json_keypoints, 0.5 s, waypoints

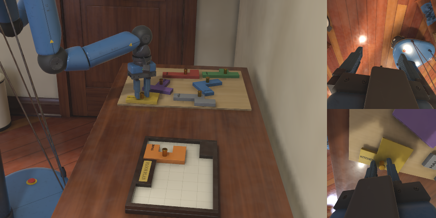R 420 -268 780, 0 0 -100, 98 -21 0, 28. L 325 486 844, 0 0 -100, 0 -100 0, 94. Base. Camera -372 -1491 1424, 53 73 -44, 81 -58 2
{"right": {"points": [420.1, -268.2, 899.6, 396.4, -263.2, 779.6, 443.0, -273.1, 779.5]}, "left": {"points": [324.6, 486.3, 963.5, 324.7, 429.3, 843.5, 324.6, 543.3, 843.5]}, "base": [0.0, 0.0, 0.000]}

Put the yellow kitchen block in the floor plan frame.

{"right": {"points": [420.0, -268.0, 896.8, 410.1, -265.9, 776.8, 429.6, -270.0, 776.8]}, "left": {"points": [324.6, 486.4, 963.4, 324.7, 429.4, 843.4, 324.6, 543.4, 843.4]}, "base": [-0.1, 0.1, 0.000]}
